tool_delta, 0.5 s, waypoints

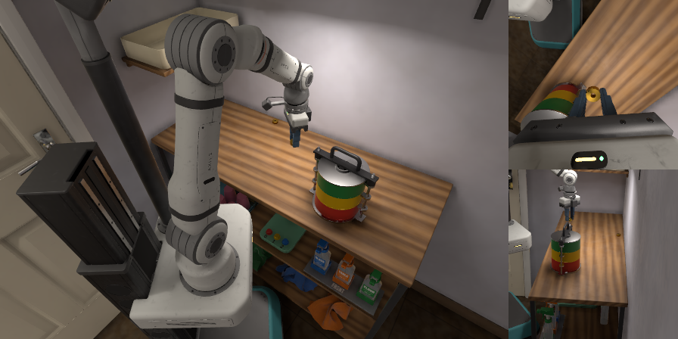R 88 598 740, -1 100 0, -16 -1 99, 25. Base. Camera 810, -5 70 72, 100 7 0

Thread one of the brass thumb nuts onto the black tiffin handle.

R440450455500500487488 B500500500
